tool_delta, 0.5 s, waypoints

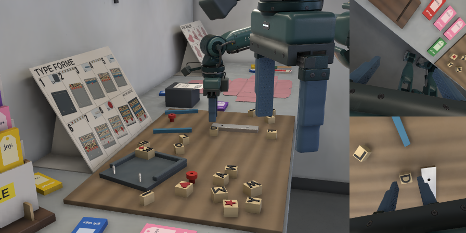R 105 357 1145, 0 100 0, 19 0 98, 40. L 118 142 425, 0 100 0, -14 0 99, 110. Base. Camera 430, -1 30 95, 100 3 0

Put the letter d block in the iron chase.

R499495523500500501500 L500500500 B500500500
